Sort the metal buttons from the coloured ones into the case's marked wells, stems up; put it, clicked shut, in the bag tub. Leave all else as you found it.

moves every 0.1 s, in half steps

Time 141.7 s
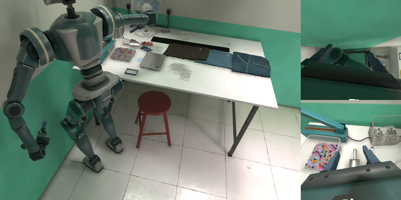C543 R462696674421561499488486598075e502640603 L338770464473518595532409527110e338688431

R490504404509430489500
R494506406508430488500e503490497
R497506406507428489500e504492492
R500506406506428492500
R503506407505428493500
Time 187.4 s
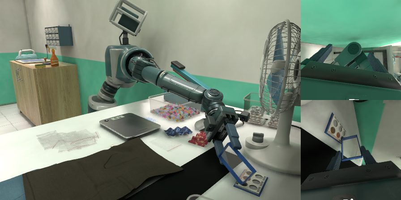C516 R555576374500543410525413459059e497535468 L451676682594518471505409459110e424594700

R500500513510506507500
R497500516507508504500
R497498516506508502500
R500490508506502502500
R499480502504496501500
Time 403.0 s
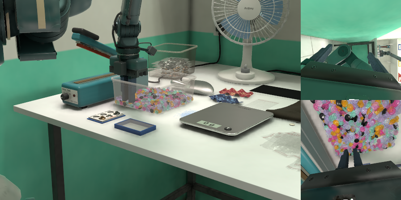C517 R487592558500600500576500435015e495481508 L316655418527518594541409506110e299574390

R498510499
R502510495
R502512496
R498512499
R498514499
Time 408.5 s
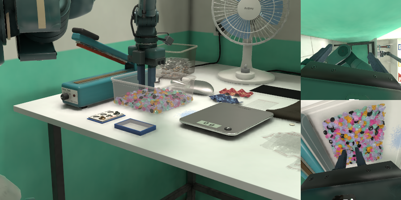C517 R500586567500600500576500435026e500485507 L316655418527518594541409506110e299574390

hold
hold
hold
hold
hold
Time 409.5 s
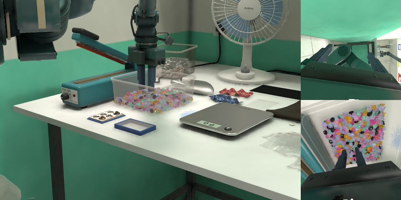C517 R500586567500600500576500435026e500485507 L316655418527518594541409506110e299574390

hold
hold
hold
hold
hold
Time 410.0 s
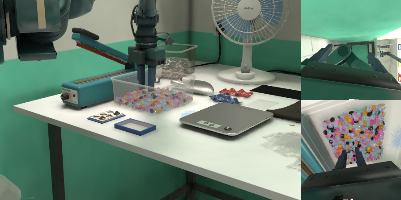C517 R500586567500600500576500435026e500485507 L316655418527518594541409506110e299574390

hold
hold
hold
hold
hold
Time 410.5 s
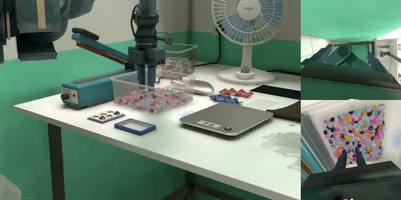C517 R500586567500600500576500435026e500485507 L316655418527518594541409506110e299574390

hold
hold
hold
hold
hold
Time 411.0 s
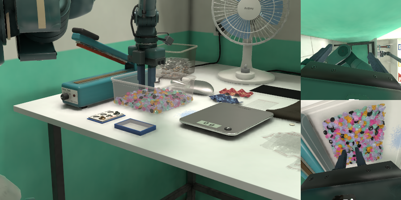C517 R500586567500600500576500435026e500485507 L316655418527518594541409506110e299574390

hold
hold
hold
hold
hold
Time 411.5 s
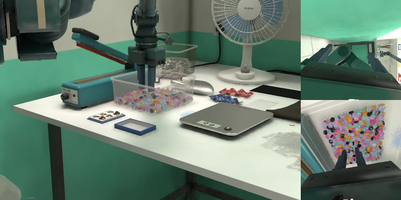C517 R500586567500600500576500435026e500485507 L316655418527518594541409506110e299574390

hold
hold
hold
hold
hold
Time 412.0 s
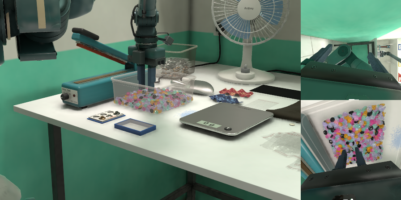C517 R500586567500600500576500435026e500485507 L316655418527518594541409506110e299574390

hold
hold
hold
hold
hold
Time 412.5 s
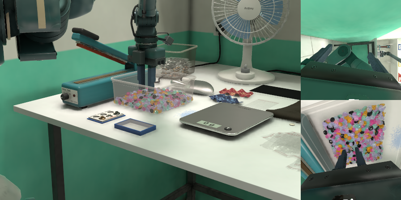C517 R500586567500600500576500435026e500485507 L316655418527518594541409506110e299574390

hold
hold
hold
hold
hold
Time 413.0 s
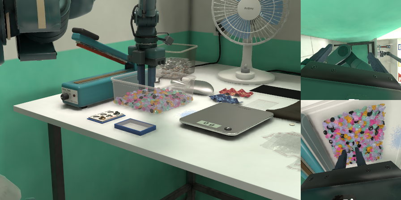C517 R500586567500600500576500435026e500485507 L316655418527518594541409506110e299574390

hold
hold
hold
hold
hold
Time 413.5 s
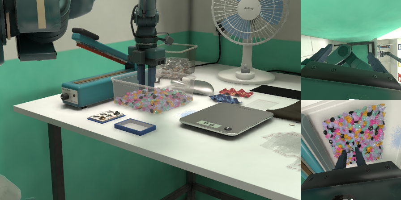C517 R500586567500600500576500435026e500485507 L316655418527518594541409506110e299574390

hold
hold
hold
hold
hold
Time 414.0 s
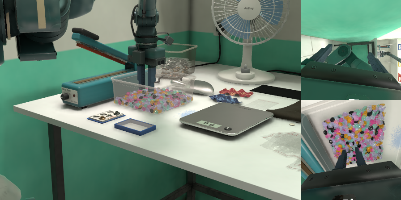C517 R500586567500600500576500435026e500485507 L316655418527518594541409506110e299574390

hold
hold
hold
hold
hold
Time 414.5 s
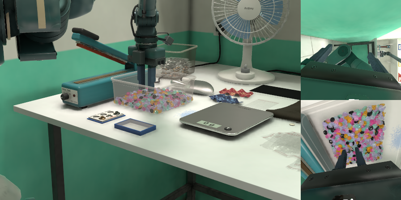C517 R500586567500600500576500435026e500485507 L316655418527518594541409506110e299574390

hold
hold
hold
hold
hold
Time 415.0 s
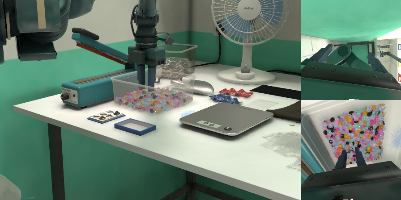C517 R500586567500600500576500435026e500485507 L316655418527518594541409506110e299574390

hold
hold
hold
hold
hold
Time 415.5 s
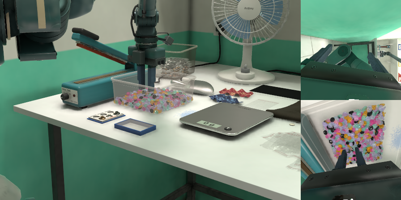C517 R500586567500600500576500435026e500485507 L316655418527518594541409506110e299574390

hold
hold
hold
hold
R500492500
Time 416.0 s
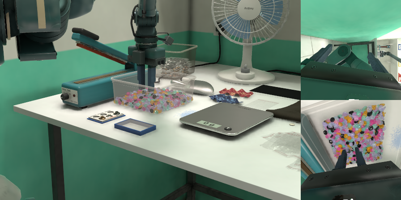C517 R500586567500600500576500435026e500485507 L316655418527518594541409506110e299574390

R500486500500508500497
R497488503500542500500
R495496507500578500500
R494500508500596500500
R494500508500598500500
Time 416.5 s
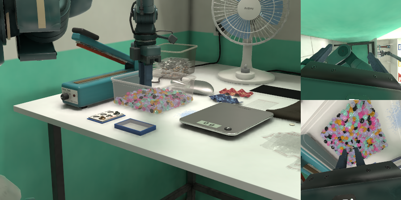C517 R499584568500600500537500407023e496482509 L316655418527518594541409506110e299574390

R494498508500600500500e476492516
R494498508500602500500e485496509
R494500508499600502500e496504505
R493500506499594502500e498504504
R497500503500560500500e499502502
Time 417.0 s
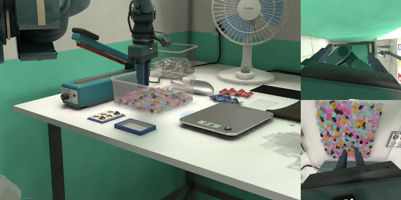C517 R498583570500600500449500414023e492481511 L316655418527518594541409506110e299574390

hold
hold
hold
R500500500500500500500
hold
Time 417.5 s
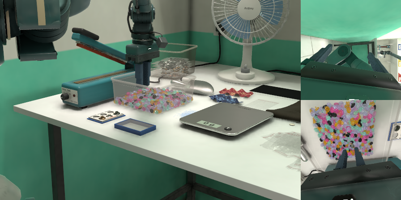C517 R498583570500600500441500419023e492481511 L316655418527518594541409506110e299574390

hold
hold
hold
hold
hold
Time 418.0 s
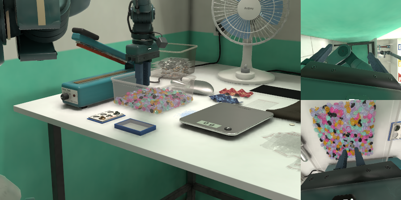C517 R498583570500600500441500419023e492481511 L316655418527518594541409506110e299574390

hold
hold
hold
hold
hold
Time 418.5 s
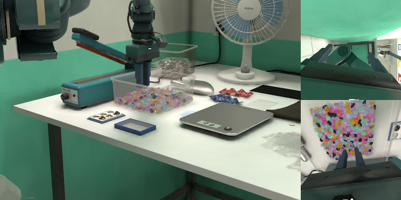C517 R498583570500600500441500419023e492481511 L316655418527518594541409506110e299574390

hold
hold
hold
hold
hold
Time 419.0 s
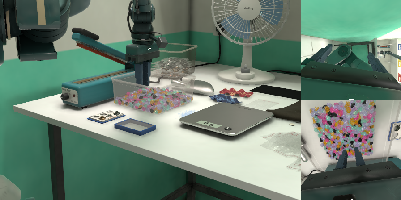C517 R498583570500600500441500419023e492481511 L316655418527518594541409506110e299574390

hold
hold
hold
hold
hold
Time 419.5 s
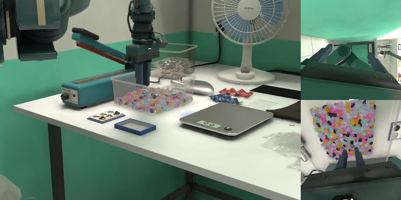C517 R498583570500600500441500419023e492481511 L316655418527518594541409506110e299574390

hold
hold
hold
hold
hold
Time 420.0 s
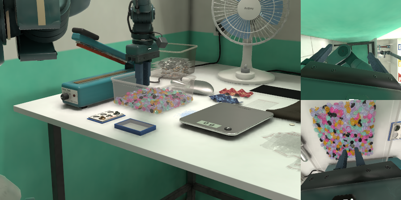C517 R498583570500600500441500419023e492481511 L316655418527518594541409506110e299574390

hold
hold
hold
hold
hold
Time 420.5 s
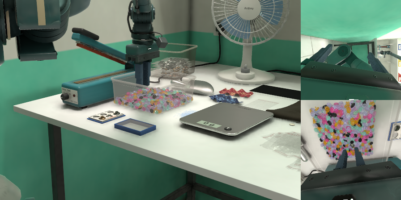C517 R498583570500600500441500419023e492481511 L316655418527518594541409506110e299574390

hold
hold
hold
hold
hold
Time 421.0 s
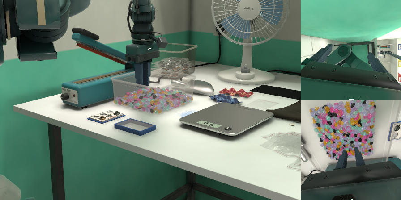C517 R498583570500600500441500419023e492481511 L316655418527518594541409506110e299574390

hold
hold
hold
hold
hold
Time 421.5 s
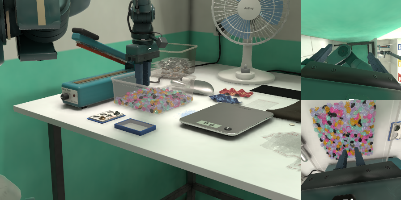C517 R498583570500600500441500419023e492481511 L316655418527518594541409506110e299574390

hold
hold
hold
hold
hold
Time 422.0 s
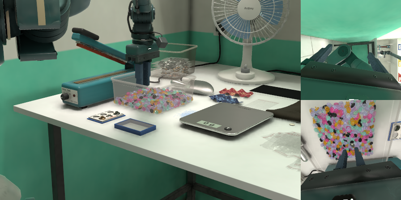C517 R498583570500600500441500419023e492481511 L316655418527518594541409506110e299574390

hold
hold
hold
hold
hold
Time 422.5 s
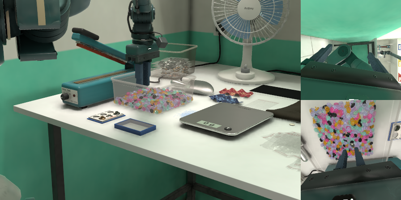C517 R498583570500600500441500419023e492481511 L316655418527518594541409506110e299574390

hold
hold
hold
hold
hold
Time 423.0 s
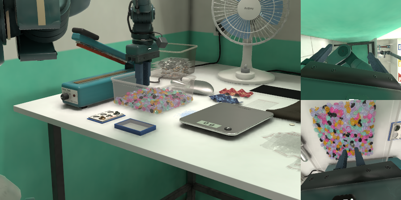C517 R498583570500600500441500419023e492481511 L316655418527518594541409506110e299574390

hold
hold
hold
hold
hold
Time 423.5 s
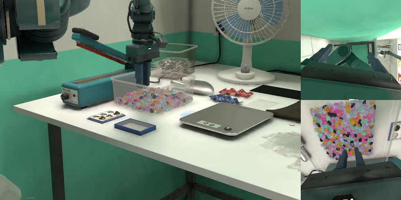C517 R498583570500600500441500419023e492481511 L316655418527518594541409506110e299574390

hold
hold
hold
hold
hold
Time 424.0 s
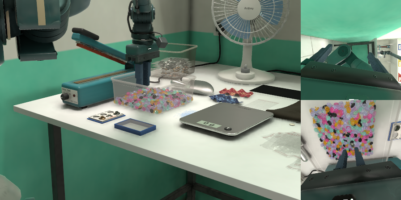C517 R498583570500600500441500419023e492481511 L316655418527518594541409506110e299574390

hold
hold
hold
hold
hold
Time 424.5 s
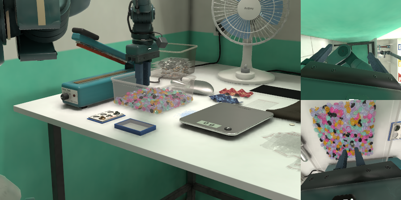C517 R498583570500600500441500419023e492481511 L316655418527518594541409506110e299574390

hold
hold
hold
hold
hold
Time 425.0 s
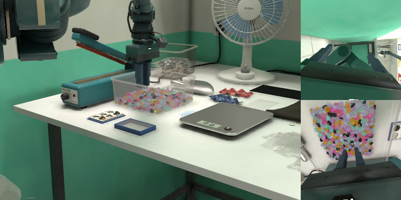C517 R498583570500600500441500419023e492481511 L316655418527518594541409506110e299574390

hold
hold
hold
hold
hold
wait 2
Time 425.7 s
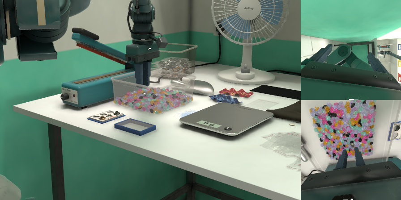C517 R498583570500600500441500419023e492481511 L316655418527518594541409506110e299574390

hold
hold
hold
hold
hold
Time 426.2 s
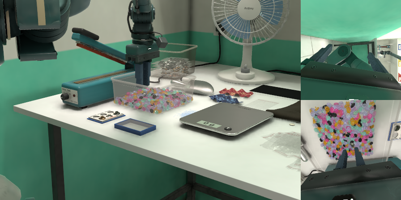C517 R498583570500600500441500419023e492481511 L316655418527518594541409506110e299574390

hold
hold
hold
hold
hold
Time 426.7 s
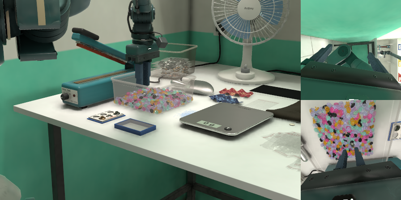C517 R498583570500600500441500419023e492481511 L316655418527518594541409506110e299574390

hold
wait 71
R499500497499456506495
R498500495498412510500
R501500494499396513500
R501500494499394513500
